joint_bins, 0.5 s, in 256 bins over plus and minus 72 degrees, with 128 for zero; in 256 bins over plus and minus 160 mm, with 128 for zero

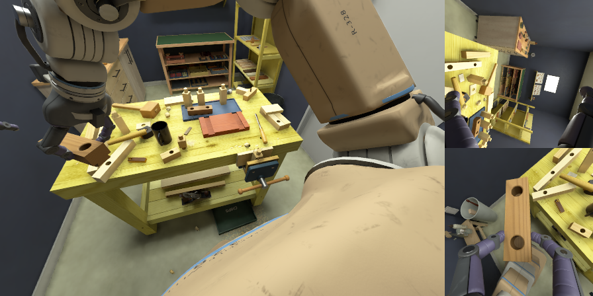R joints 130 5 -104 92 -51 18 -104, 431 40 1216, 31 42 -85, 44 -86 -26, 39, tips 0 -29 145, 0 26 146. L joints 108 32 -100 80 -29 -24 -56, 697 182 1294, 92 -26 -28, 31 8 95, 126, tips 0 102 126, 0 -102 129. Torso joints 585. Base. Head -40 48. Camera 77 -48 1453, 51 -43 -74, -64 -77 0

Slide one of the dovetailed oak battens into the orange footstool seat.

128 128 128 128 128 128 128 49 128 128 128 128 128 128 128 128 128 129 128 128 128 255 128 128 128 128 128 128 128 158 137 101 128 128
